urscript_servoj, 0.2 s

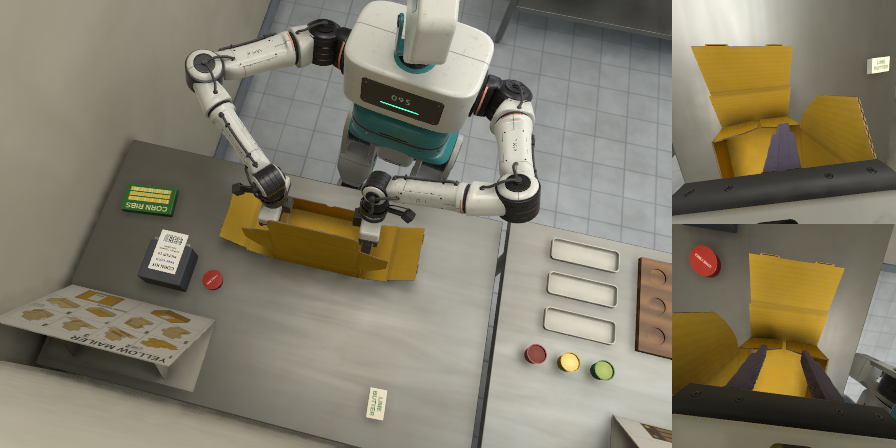R joints 105 45 -111 106 97 -77 -40, 447 -210 929, 0 0 -100, -99 -14 0, 63. L joints 110 16 -112 108 87 -72 13, 449 41 949, 29 5 -96, 94 19 29, 0. Torso joints 375. Base. Camera 872 119 2272, -33 -13 -93, -37 93 0
servoj([1.8264, 0.7914, -1.9389, 1.8482, 1.6966, -1.3454, -0.6982]) # right
rq_move(129) # right
servoj([1.9268, 0.2750, -1.9550, 1.8908, 1.5148, -1.2547, 0.2296]) # left
rq_move(255) # left
set_torso([0.375])
set_base([0.000, 0.000, 0.0000])

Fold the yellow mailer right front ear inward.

servoj([1.8094, 0.7936, -1.9504, 1.8492, 1.6826, -1.3261, -0.6979]) # right
rq_move(127) # right
servoj([1.9449, 0.3420, -1.9136, 1.8966, 1.6323, -1.3111, 0.3447]) # left
rq_move(225) # left
set_base([0.000, 0.000, -0.0001])
